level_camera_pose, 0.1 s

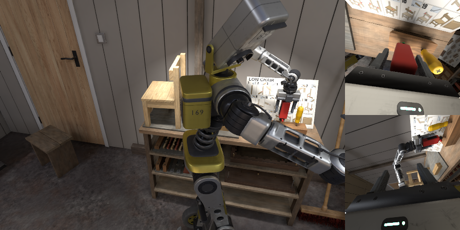R 680 483 776, -20 0 98, -2 100 -1, 76. L 612 693 1113, 1 100 2, 97 0 -26, 72. Base. Camera 1620, -2 53 85, 100 4 0
R670621444480500598498600499076 L653673528501600502597500474072 B500500500

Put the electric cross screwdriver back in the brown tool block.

L653671528
